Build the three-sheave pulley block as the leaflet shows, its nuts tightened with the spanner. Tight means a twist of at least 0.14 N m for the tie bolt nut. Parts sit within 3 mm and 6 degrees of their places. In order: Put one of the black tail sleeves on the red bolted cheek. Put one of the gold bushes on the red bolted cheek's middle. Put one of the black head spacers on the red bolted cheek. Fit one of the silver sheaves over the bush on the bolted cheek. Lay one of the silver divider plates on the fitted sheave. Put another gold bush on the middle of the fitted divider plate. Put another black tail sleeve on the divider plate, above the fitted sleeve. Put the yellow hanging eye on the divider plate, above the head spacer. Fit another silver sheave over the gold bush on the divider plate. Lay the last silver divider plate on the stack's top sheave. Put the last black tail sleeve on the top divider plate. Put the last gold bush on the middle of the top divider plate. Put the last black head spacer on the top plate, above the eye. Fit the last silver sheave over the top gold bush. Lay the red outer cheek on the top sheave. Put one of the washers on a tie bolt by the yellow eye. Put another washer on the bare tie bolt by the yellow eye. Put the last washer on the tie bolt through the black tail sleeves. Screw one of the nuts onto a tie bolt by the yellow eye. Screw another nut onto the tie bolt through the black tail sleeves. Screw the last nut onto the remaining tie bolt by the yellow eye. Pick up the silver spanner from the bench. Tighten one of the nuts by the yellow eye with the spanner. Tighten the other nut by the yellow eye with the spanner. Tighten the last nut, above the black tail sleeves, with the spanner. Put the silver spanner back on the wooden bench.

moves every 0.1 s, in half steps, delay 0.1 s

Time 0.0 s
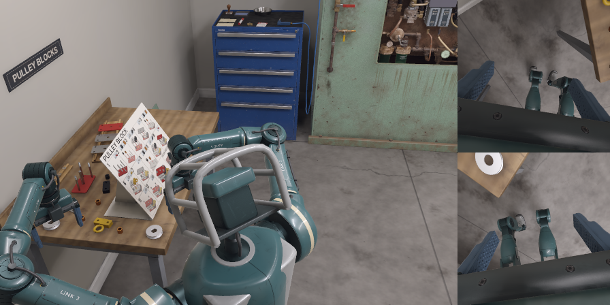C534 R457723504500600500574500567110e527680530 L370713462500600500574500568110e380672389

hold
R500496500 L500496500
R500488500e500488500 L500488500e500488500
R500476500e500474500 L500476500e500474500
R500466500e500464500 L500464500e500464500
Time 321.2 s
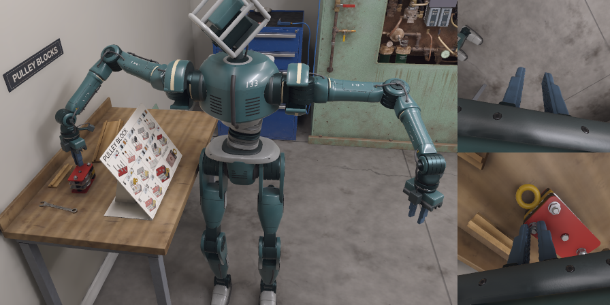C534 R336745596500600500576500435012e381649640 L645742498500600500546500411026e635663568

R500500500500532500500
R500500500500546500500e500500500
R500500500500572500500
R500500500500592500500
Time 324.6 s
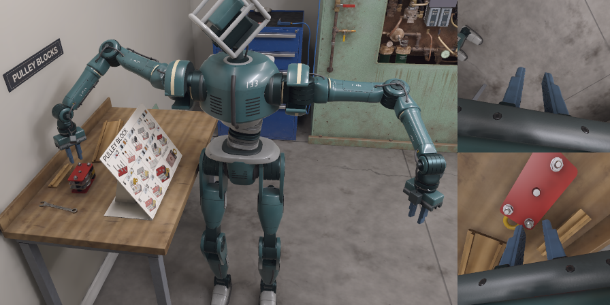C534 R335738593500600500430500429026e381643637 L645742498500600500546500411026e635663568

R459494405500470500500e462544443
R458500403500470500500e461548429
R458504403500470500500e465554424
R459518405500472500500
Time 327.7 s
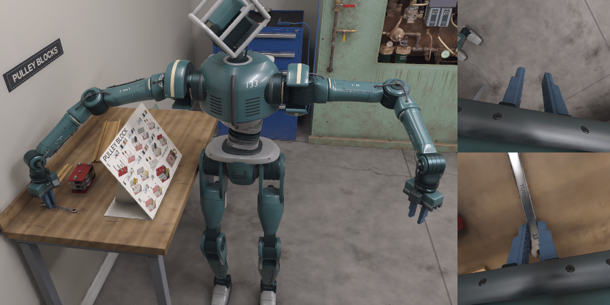C534 R317763553500600500467500406014e369673595 L645741498500600500546500411026e635663568

R501424509500490500500
R503410516500478500500
R505414527500460500500
R505430538501446498500
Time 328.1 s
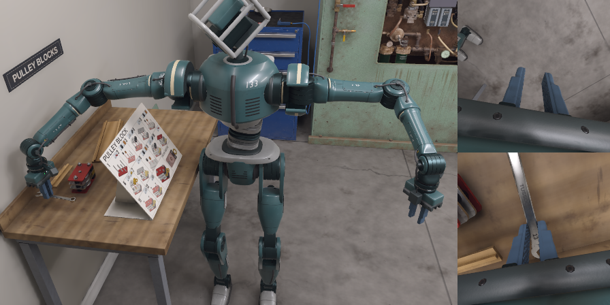C534 R317749555499600500475500403014e368666603 L645741498500600500546500411026e635663568

R505450543501440498500
R507468543500438500500
R507482543500438500500
R505488543501438498500
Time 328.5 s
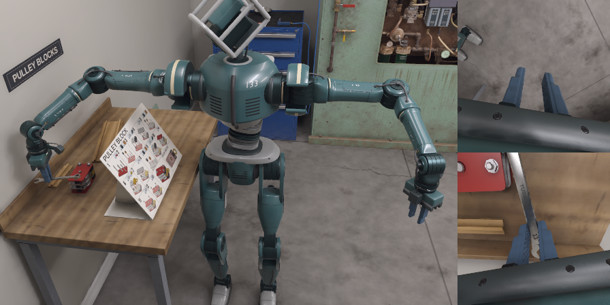C534 R318738562499600500511500401014e369659614 L645741498500600500546500411026e635663568

R506494541499438497500
R505498543500440500500
R507500543500440500500e511486532
R507500543500438500500e511492532
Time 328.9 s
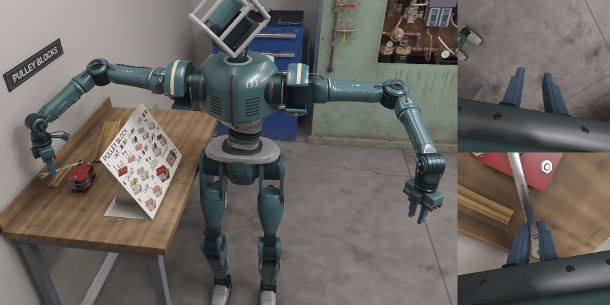C534 R320736571500600500554500416014e371654620 L645741498500600500546500411026e635663568

R505500543500438500500
R505498543501438498500
R505498543501438498500
R507500543500438500500
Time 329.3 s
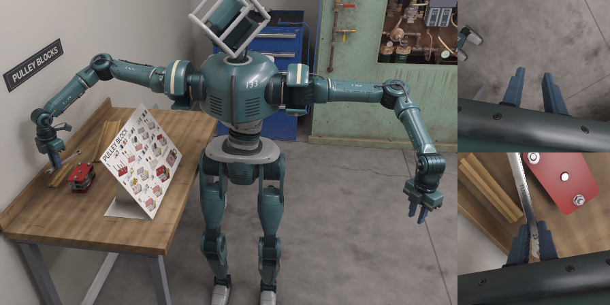C534 R321736582500600500588500453014e374652627 L645741498500600500546500411026e635663568

R508500541500438500500
R505500543500438500500
R505500543500438500500e515498529
R505500543500438500500
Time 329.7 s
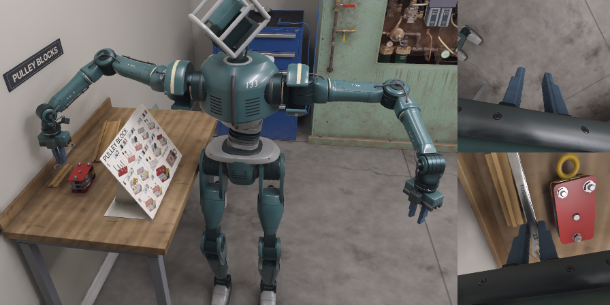C534 R323736590500600500600500491014e377649632 L645741498500600500546500411026e635663568

R505498543500438500500
R507500543501438498500
R507504539501440498500
R507510539500444500500
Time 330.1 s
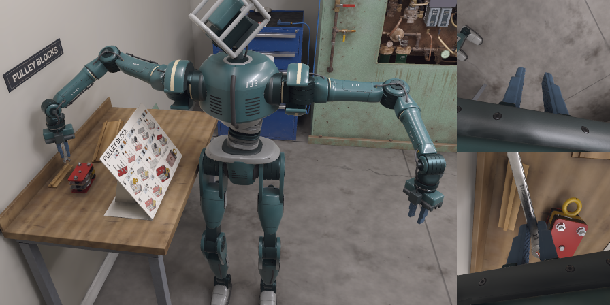C534 R324736599500600499593500537014e380649638 L645741498500600500546500411026e635663568

R505522527500460500500
R502530518502476501500
R500522506
R499508502e501508503
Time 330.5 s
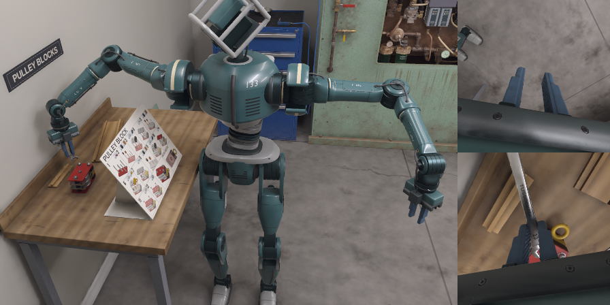C534 R325740606501600500574500567014e381649640 L645741498500600500546500411026e635663568

R500500500500500500500
hold
hold
R501514498500498500500
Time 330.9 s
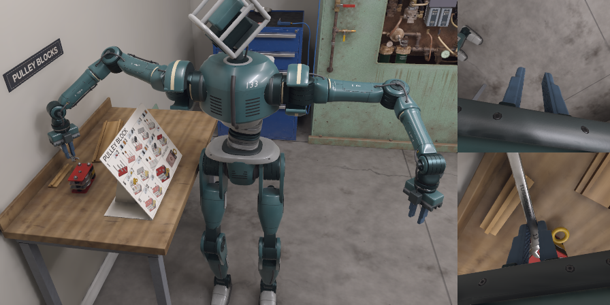C534 R325741606501600500573499568014e381651640 L645741498500600500546500411026e635663568

R501524498
R501520496
R504506495
R505500498
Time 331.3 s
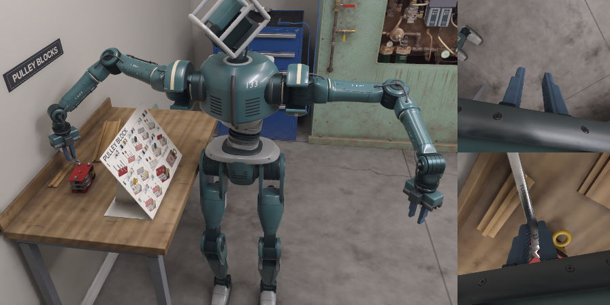C534 R325745606501600500573499569014e380652639 L645741498500600500546500411026e635663568

hold
R501500503500502500500
R504500501
R504500501500502500500
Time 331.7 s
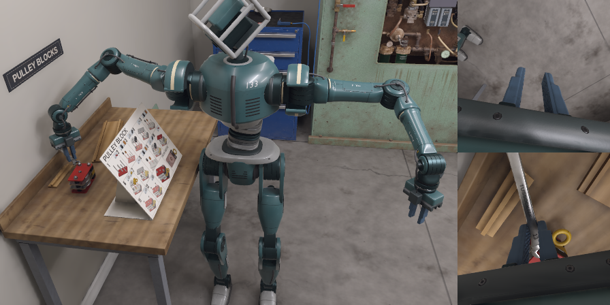C534 R326745606501600500573499569014e380651639 L645741498500600500546500411026e635663568

R503498503500502500500
R503498503500502500500
R503500503500504500500
R508500507500514500500
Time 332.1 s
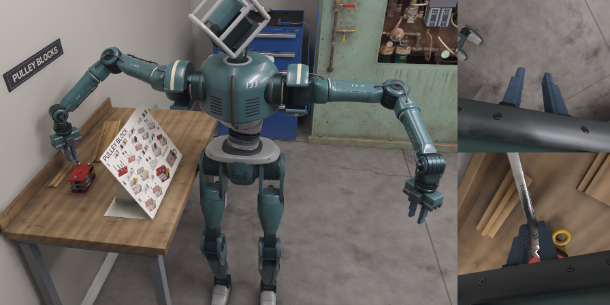C534 R326745606500600500574500567014e381651639 L645741498500600500546500411026e635663568

R512500509500524500500
R514498509501528498500
R514498508501526498500
R512500502501516498500
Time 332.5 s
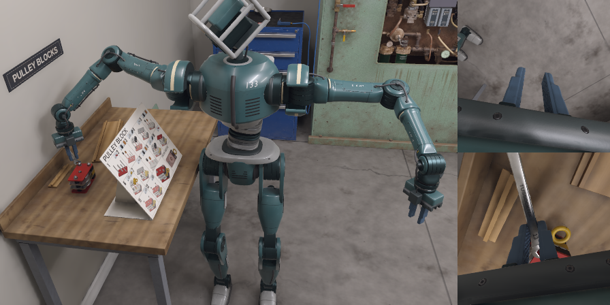C534 R327745607500600499582501557014e382649641 L645741498500600500546500411026e635663568

R507500498
R505500498
hold
R503498499502500501500
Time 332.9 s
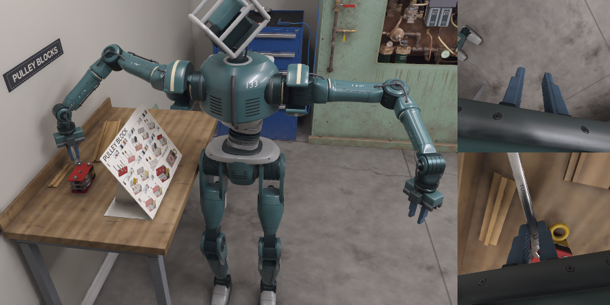C534 R329745607500600499588500548014e382649641 L645741498500600500546500411026e635663568

hold
hold
R503500497
R507500494
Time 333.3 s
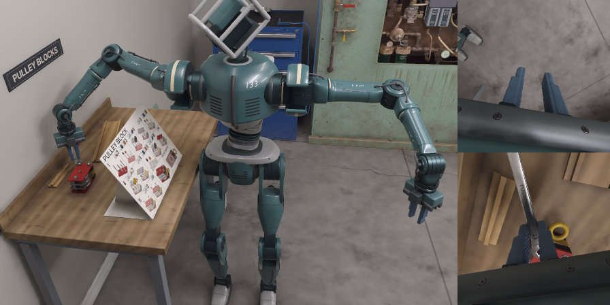C534 R329745607500600500588500548014e382648641 L645741498500600500546500411026e635663568

R509500493
R510500491498500499500
R509498499500510500500
R509498504500522500500
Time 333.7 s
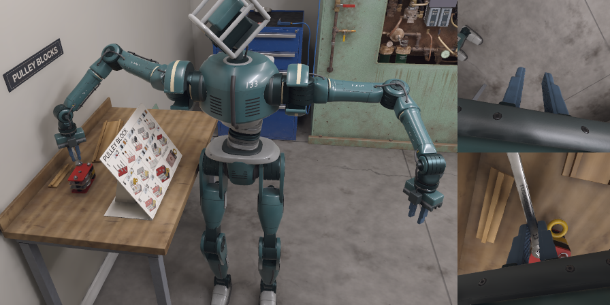C534 R331745606500600500588500548014e382648641 L645741498500600500546500411026e635663568

R511498504501528498500e505500508
R512498502499528497500e505500508
R512498502498528499500
R512498502500528500500
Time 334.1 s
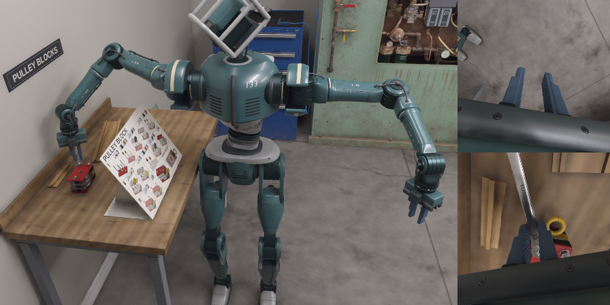C534 R332745606500600500595500531014e383647642 L645741498500600500546500411026e635663568

R513498501500528500500
R513498501500528500500
R513498501499528497500
R513498501499526497500
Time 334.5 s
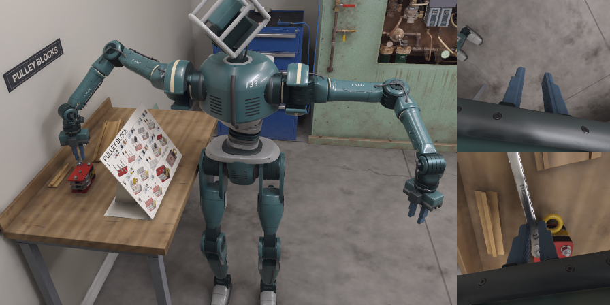C534 R335745607499600500599501510014e384645642 L645741498500600500546500411026e635663568

R513498499500528500500
R513498499500528500500
R511498498500528500500
R511498498498528499500e503498503
